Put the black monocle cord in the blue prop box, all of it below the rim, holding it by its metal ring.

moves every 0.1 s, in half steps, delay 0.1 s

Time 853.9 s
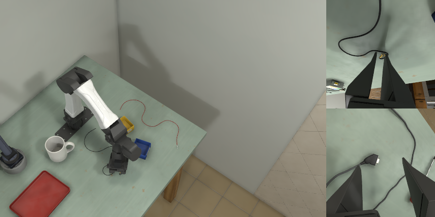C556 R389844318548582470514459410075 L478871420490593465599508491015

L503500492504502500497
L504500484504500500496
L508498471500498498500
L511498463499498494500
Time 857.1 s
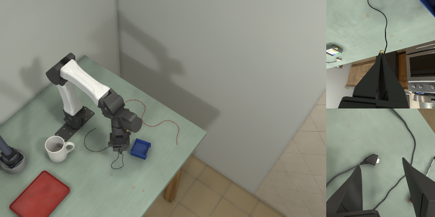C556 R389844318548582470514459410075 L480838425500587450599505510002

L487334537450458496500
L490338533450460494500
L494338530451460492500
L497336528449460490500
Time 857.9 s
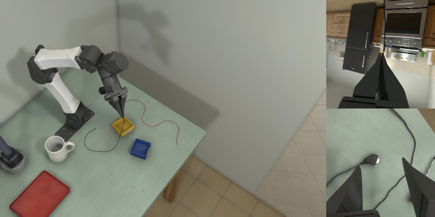C556 R389844318548582470514459410075 L484791437541554426587501550002

L507318523452454464500
L512322530454448464500
L516324530456446462500
L521326529458446463500
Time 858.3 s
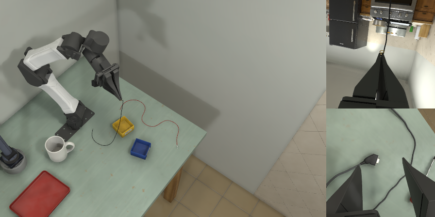C556 R389844318548582470514459410075 L484770440562532429576499565002

L531334524460446463500
L540346521462446465500
L540356517466448466500
L542362519468448468500
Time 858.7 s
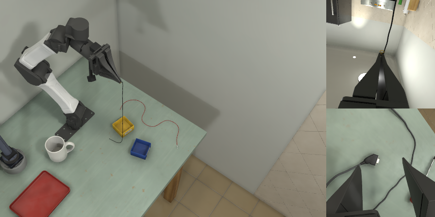C556 R389844318548582470514459410075 L486752442577513438563498578002

L537364525470448466500
L537370525474450467500
L535384525480456467500
L532400520486464470500
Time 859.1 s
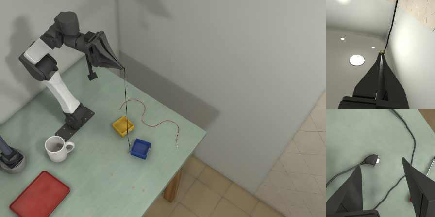C556 R389844318548582470514459410075 L490734442588494453547500588002

L532418518489472474500
L533436514
L527450507494492485500
L522462499495502489500
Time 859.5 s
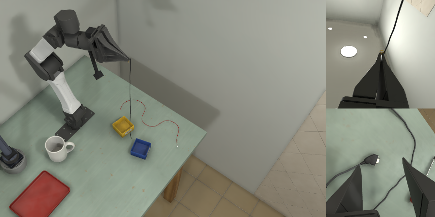C556 R389844318548582470514459410075 L494726443591486462538500592002

L518472500495504491500
L518478500
L514480500495504493500
L510480501
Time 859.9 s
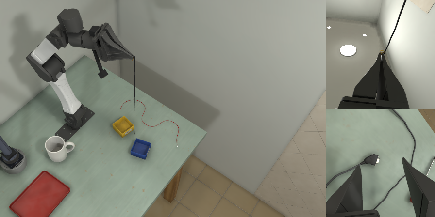C556 R389844318548582470514459410075 L498725443591485462538499593002

L506478503493502495500
hold
hold
L500482500495502495500
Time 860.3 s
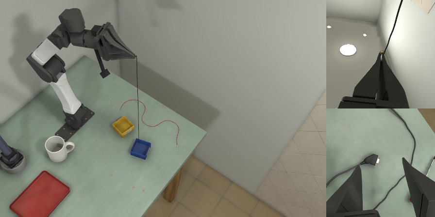C556 R389844318548582470514459410075 L499724444591484462538500593002

hold
hold
hold
hold
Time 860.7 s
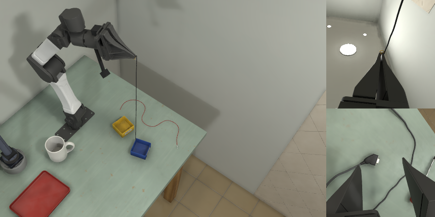C556 R389844318548582470514459410075 L499724444591484462538500592002

hold
hold
hold
hold
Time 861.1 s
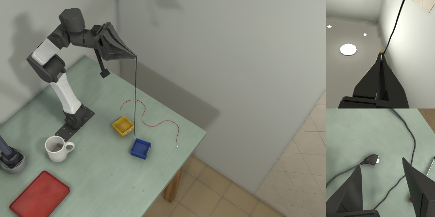C556 R389844318548582470514459410075 L499724444591484462538500592002

hold
hold
hold
hold
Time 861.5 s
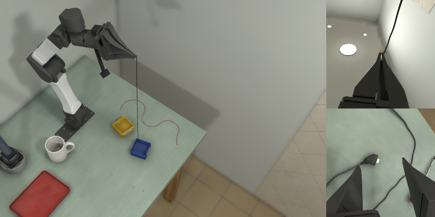C556 R389844318548582470514459410075 L499724444591484462538500592002

hold
hold
hold
hold
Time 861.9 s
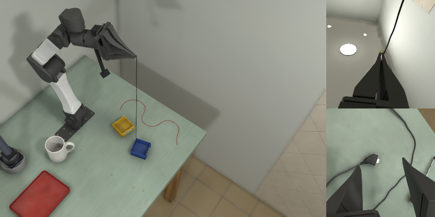C556 R389844318548582470514459410075 L499724444591484462538500592002

hold
hold
hold
hold
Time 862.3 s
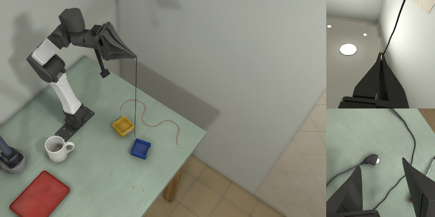C556 R389844318548582470514459410075 L499724444591484462538500592002

hold
hold
hold
hold
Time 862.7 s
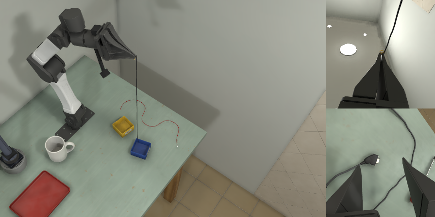C556 R389844318548582470514459410075 L499724444591484462538500592002

hold
hold
hold
hold
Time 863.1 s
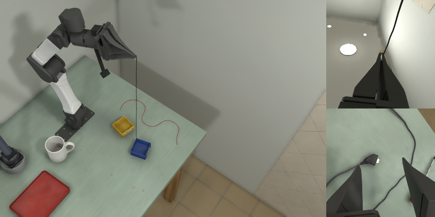C556 R389844318548582470514459410075 L499724444591484462538500592002

hold
hold
hold
hold
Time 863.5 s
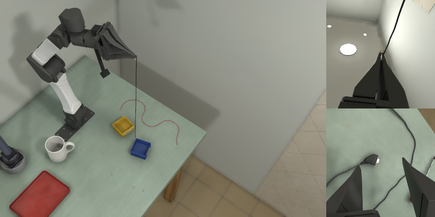C556 R389844318548582470514459410075 L499724444591484462538500592002

hold
hold
hold
hold
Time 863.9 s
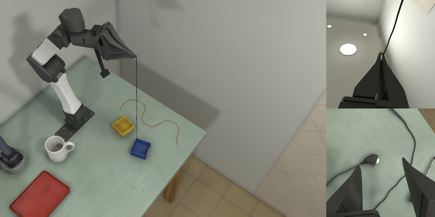C556 R389844318548582470514459410075 L499724444591484462538500592002

hold
hold
hold
hold
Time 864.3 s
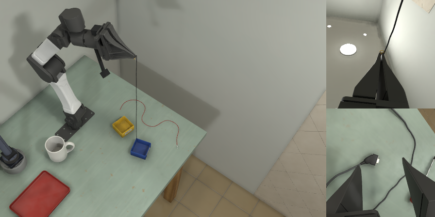C556 R389844318548582470514459410075 L499724444591484462538500592002

hold
hold
hold
hold
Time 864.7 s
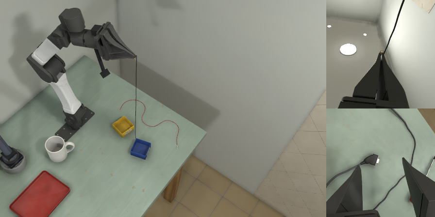C556 R389844318548582470514459410075 L499724444591484462538500592002

hold
hold
hold
hold
